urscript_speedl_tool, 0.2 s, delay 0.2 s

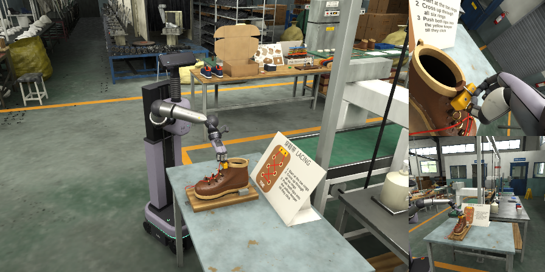R 79 761 1256, 0 100 0, 37 0 -93, 0, tips 15 32 90, 16 46 91, 5 36 58, -8 35 51. Base. Camera 968, 0 44 90, 100 1 0

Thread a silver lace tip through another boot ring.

speedl(in_tool([-0.131, -0.047, 0.063, 0.00, 0.46, 0.23]), a=5)
rq_move(255)
set_thumb([0.000, 0.000, 0.000])
set_index([0.000, 0.000, 0.000])
set_middle([0.000, 0.000, 0.000])
set_ring([0.000, 0.000, 0.000])
set_base([0.000, 0.000, 0.00])
